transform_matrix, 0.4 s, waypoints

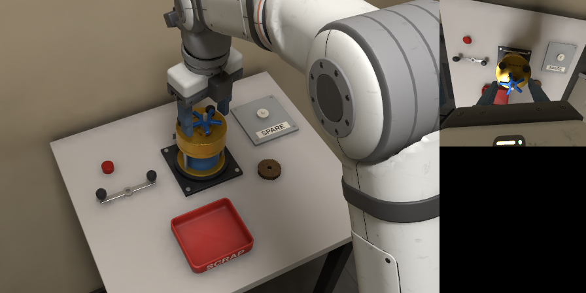R 615 -30 138, 0 0 -100, 24 -97 0, 66. Camera 92 220 763, 56 -30 -77, -44 -90 3
matrix: 0.971 0.241 -0.001 0.615 0.241 -0.971 -0.004 -0.030 -0.002 0.004 -1.000 0.138; gripper: 0.066

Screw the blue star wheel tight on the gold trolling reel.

matrix: 0.409 0.912 0.003 0.614 0.912 -0.409 -0.001 -0.029 0.000 0.004 -1.000 0.138
